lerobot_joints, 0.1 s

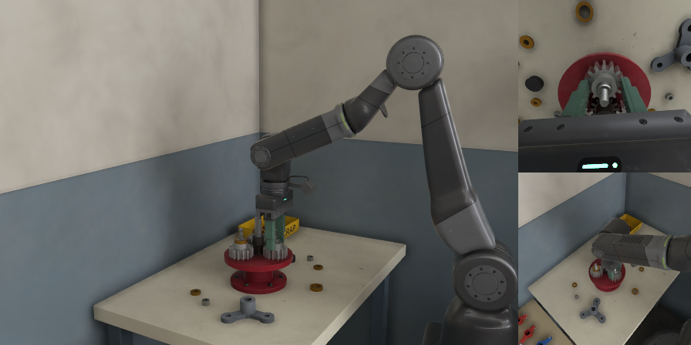R joints -1 27 87 0 65 5, 521 -59 915, 0 0 -100, 7 100 0, 44. Torso joints 349. Base. Camera 103 1085 1347, 36 -91 -21, -93 -37 -1
{"j1.pos": -0.7, "j2.pos": 27.2, "j3.pos": 87.5, "j4.pos": 0.1, "j5.pos": 65.2, "j6.pos": 4.7, "grip.pos": 40, "t1.pos": 348.6, "forward.pos": 0.0, "left.pos": 0.0, "turn_left.pos": 0.0}

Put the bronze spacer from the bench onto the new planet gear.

{"j1.pos": -0.7, "j2.pos": 26.2, "j3.pos": 86.3, "j4.pos": 0.1, "j5.pos": 67.4, "j6.pos": 4.7, "grip.pos": 40, "t1.pos": 348.7, "forward.pos": 0.0, "left.pos": 0.0, "turn_left.pos": 0.0}
